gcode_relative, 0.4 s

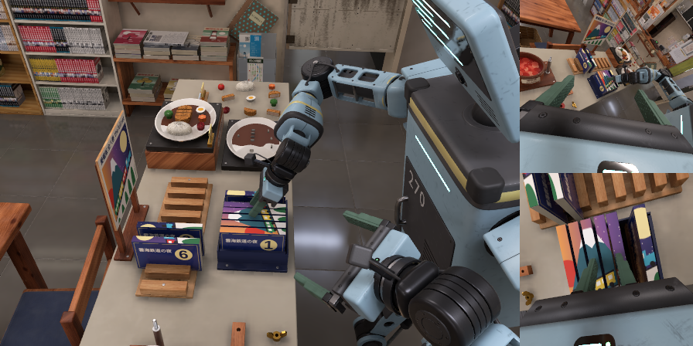R 434 -236 127, 45 -5 -89, -12 -99 0, 33. L 360 215 478, 45 -79 -42, -68 -60 41, 110. Base. Camera 506 628 977, -7 -76 -64, -100 8 2

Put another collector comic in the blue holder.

T1 G91 G1 X0.7 Y0.0 Z3.8
